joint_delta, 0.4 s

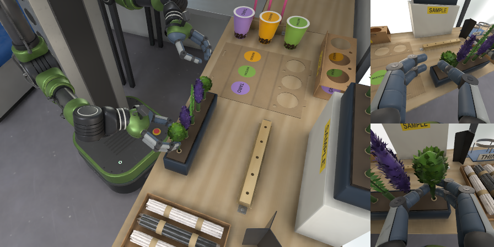R joints 7 -5 107 70 -76 31, 591 -113 896, 86 37 -36, 40 -92 0, 7, tips 0 -12 144, 12 12 146, -12 12 146. L joints 4 -31 138 58 -59 46, 461 148 955, 93 -6 -37, -6 -100 0, 20, tips 0 19 145, 12 -18 147, -12 -18 147. Torso joints 576. Base. Camera 901 -387 1524, -42 43 -80, 73 68 -3

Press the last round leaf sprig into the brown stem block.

R502499482505505481493t500511495i500491496m500489495 L500500500500500500501t500500500i500501500m500500500 B500500500
